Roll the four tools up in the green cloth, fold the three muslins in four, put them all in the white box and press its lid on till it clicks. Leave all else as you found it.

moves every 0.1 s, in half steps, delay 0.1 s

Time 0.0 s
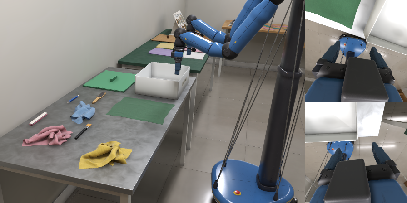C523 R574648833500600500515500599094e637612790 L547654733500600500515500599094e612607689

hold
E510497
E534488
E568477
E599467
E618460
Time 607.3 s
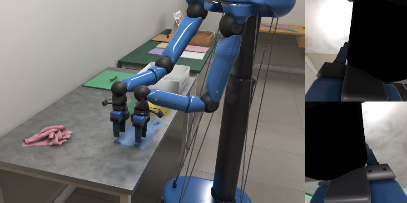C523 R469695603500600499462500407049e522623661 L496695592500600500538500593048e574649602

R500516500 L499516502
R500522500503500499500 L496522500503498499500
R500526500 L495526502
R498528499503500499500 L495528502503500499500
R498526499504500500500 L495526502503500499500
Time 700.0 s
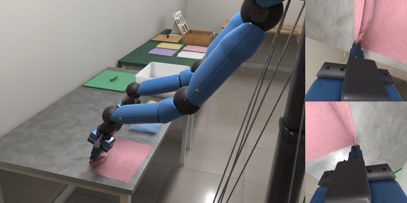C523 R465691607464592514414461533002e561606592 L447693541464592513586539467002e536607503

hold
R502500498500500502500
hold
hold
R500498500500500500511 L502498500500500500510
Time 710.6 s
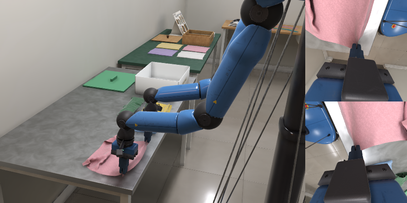C523 R504696593495600502406494533003e584617588 L480696527494600502594506466002e554616495

R498440502504500512500 L501440506504498512500
R500432502506500513500 L505432505504498514500
R504424501506498515500 L509424505504500516500
R508420503507498517500 L512420502506500515500
R510418503507500517500 L514418502507498517500
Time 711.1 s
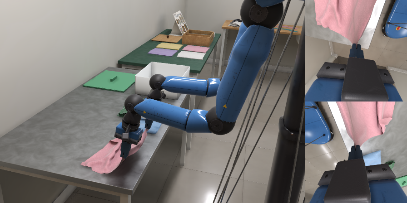C523 R503680593484599506407483532003e594619587 L481680528484599505593517468002e564619491

R512418500507500517500 L515418504507498517500
R512420502504498516500 L516420502506500515500
R514424502504498514500 L518424501504500514500
R518426499506498513500 L522428499504498514500
R528426496506498513500 L530426498504498514500
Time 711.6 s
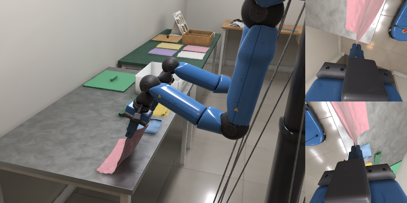C523 R507655594467594511411466530003e604620587 L486655529467594511589535471002e573620487

R535422493504500514500 L540422496504500514500
R541422492504500514500 L546422493504500514500
R543426492504498514500 L545424491504498514500
R539434492504498512500 L541434492504498512500
R533444493503500510500 L538446495503500510500
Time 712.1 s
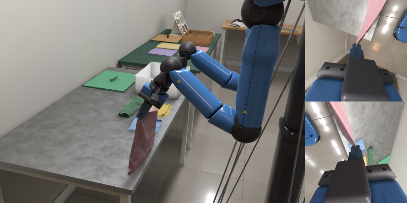C523 R517634592455588514416453527003e614620587 L496633527455588514584548473002e582620482

R525460494503500506500 L526460496503500506500
R516474498503500504500 L516474496503500504500
R506488499500500502500 L506488499500500502500
L502498500
hold
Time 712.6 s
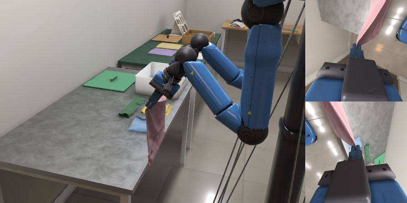C523 R523624591450585516419447525003e618620588 L503624526450585516581553475002e586620479

hold
hold
hold
hold
hold
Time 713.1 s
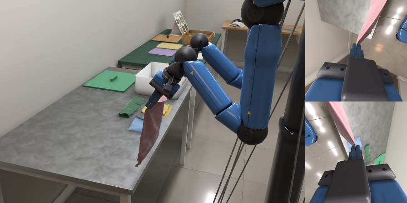C523 R523624591450585516419447526003e618620588 L503624526450585515581553475002e585620479

hold
hold
hold
hold
hold
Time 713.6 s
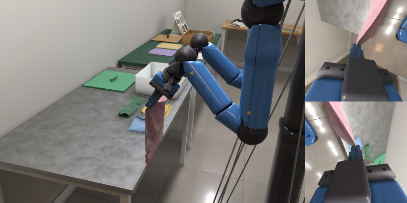C523 R523624591450585516419447525003e618620588 L503624526450585515581553475002e585620479

hold
hold
hold
hold
hold
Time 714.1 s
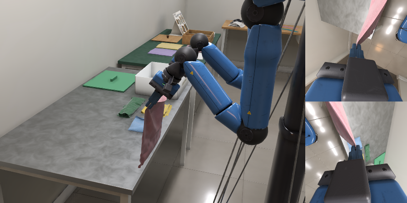C523 R523624591450585516419447525003e618620588 L503624526450585515581553475002e585620479

hold
hold
hold
hold
hold
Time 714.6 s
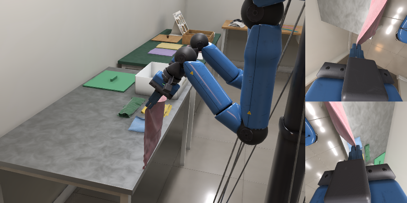C523 R523624591450585516419447525003e618620588 L503624526450585515581553475002e585620479

hold
hold
hold
hold
hold
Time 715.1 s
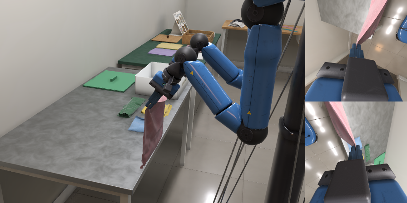C523 R523624591450585516419447525003e618620588 L503624526450585515581553475002e585620479

hold
hold
hold
hold
hold
